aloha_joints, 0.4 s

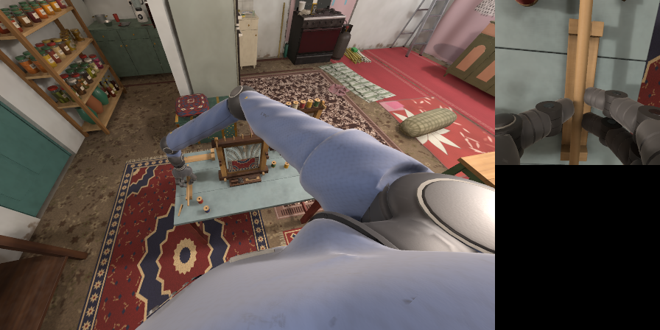R joints 77 3 -119 69 -54 -3 79, 778 112 56, 2 5 -100, 18 98 5, 7, tips 0 -14 176, 15 15 178, -15 15 178. Torso joints 908. Base. Head -23 53. Camera 128 -31 994, 54 -23 -81, -40 -92 0
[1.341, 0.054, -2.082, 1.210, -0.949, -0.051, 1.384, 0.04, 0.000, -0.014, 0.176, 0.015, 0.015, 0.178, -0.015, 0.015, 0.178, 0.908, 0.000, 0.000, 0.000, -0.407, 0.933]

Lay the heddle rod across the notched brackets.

[1.512, 0.163, -2.164, 1.617, -0.949, -0.279, 1.280, 0.00, 0.000, -0.003, 0.171, 0.015, 0.007, 0.174, -0.015, 0.006, 0.175, 0.909, 0.000, 0.000, 0.000, -0.405, 0.933]
